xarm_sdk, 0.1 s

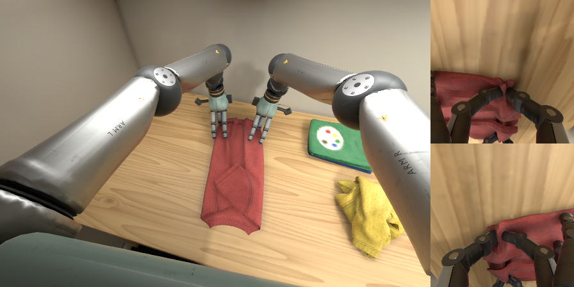R 704 -65 17, -3 20 -98, -100 -1 3, 1, tips 0 -13 143, 23 86 141, 0 6 142, -23 84 142. L 703 78 17, -3 -20 -98, 100 0 -3, 1, tips 0 13 142, 23 -96 135, 0 -5 142, -23 -96 134. Base. Head 10 52. Camera 129 13 600, 60 11 -79, 17 -99 0
right.set_servo_cartesian([704.5, -65.0, 17.3, 178.2, 11.8, -89.9])
right.set_gripper_position(9)
right.move_thumb(0.0, -13.2, 142.7)
right.move_index(23.0, 86.4, 140.9)
right.move_middle(0.0, 5.8, 141.9)
right.move_ring(-23.0, 84.5, 142.3)
left.set_servo_cartesian([702.7, 77.6, 17.2, -178.3, 11.7, 90.3])
left.set_gripper_position(4)
left.move_thumb(0.0, 12.9, 142.0)
left.move_index(23.0, -95.7, 134.9)
left.move_middle(0.0, -5.4, 142.4)
left.move_ring(-23.0, -96.2, 134.3)
base.move(0.0, 0.0, 0.0)
head.move(9.9, 51.9)

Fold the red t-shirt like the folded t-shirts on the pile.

right.set_servo_cartesian([699.5, -64.9, 12.3, 177.7, 11.7, -90.0])
right.set_gripper_position(0)
right.move_thumb(0.0, 10.8, 130.7)
right.move_index(23.0, 80.4, 143.9)
right.move_middle(0.0, -23.2, 123.9)
right.move_ring(-23.0, 82.5, 143.3)
left.set_servo_cartesian([697.7, 77.8, 14.1, -177.8, 11.7, 90.3])
left.set_gripper_position(0)
left.move_thumb(0.0, -8.1, 131.0)
left.move_index(23.0, -88.7, 139.9)
left.move_middle(0.0, 23.6, 123.4)
left.move_ring(-23.0, -89.2, 139.3)
base.move(-0.1, 0.0, 0.0)
